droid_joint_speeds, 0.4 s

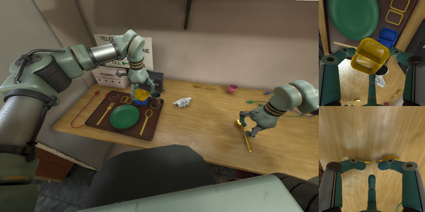R joints 118 97 -121 123 -130 108 -144, 293 -488 851, 0 0 -100, 71 -70 0, 32, tips 0 -24 133, 21 12 133, -21 12 133. L joints 97 12 -90 78 -120 113 52, 544 18 942, -1 -1 -100, 92 40 -1, 87, tips 0 54 147, 44 -25 146, -44 -24 146. Torso joints 295. Base. Head -9 49. Camera 102 -14 1327, 65 -10 -75, -15 -99 0

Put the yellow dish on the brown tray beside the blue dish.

[0.00, 0.00, 0.00, 0.00, 0.00, 0.00, 0.00, 0.78, 0.000, 0.000, 0.000, 0.000, 0.000, 0.000, 0.000, 0.000, 0.000, 0.01, 0.02, -0.14, -0.78, 0.04, -0.04, -0.44, 0.50, 0.000, 0.000, 0.000, 0.000, 0.000, 0.000, 0.000, 0.000, 0.000, 0.000, 0.000, 0.000, 0.000, 0.00, 0.00]
